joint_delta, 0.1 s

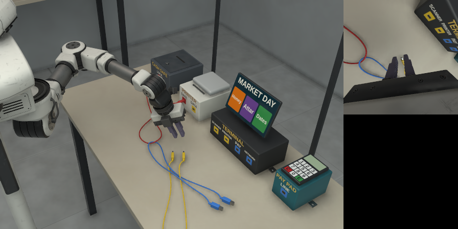R joints -55 93 88 127 102 74 57, 693 -100 78, 33 -18 -93, 68 -63 36, 18. Torso joints 606. Base. Camera 104 -1010 1006, 41 67 -61, 85 -53 0

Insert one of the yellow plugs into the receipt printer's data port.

R535489524545579504330500 T499 B500500500
